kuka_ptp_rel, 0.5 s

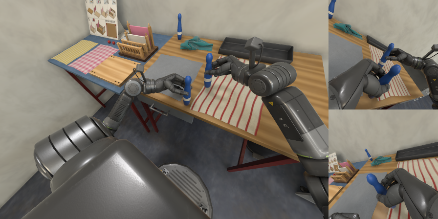R joints 69 8 -56 92 -134 52 -100, 546 185 914, -14 83 -53, 99 16 0, 19, tips 16 28 124, 21 60 125, 4 63 125, -12 61 122, -28 58 109. L joints -2 33 22 132 84 -55 47, 417 210 889, 16 -95 -26, -99 -17 0, 18, tips 16 -29 124, 21 -60 125, 4 -64 125, -13 -62 121, -28 -59 109. Torso joints 173. Base. Head 40 49. Camera 138 52 1239, 35 42 -84, 63 -76 -11

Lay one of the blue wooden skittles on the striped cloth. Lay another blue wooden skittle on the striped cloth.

R: PTP_REL {A1 9.87, A2 1.12, A3 -4.35, A4 -2.41, A5 2.81, A6 12.82, A7 -5.08}
R: GRIP(4.6)
R: SET_thumb({thumb_x -1.0, thumb_y 0.7, thumb_z 0.0})
L: GRIP(3.9)
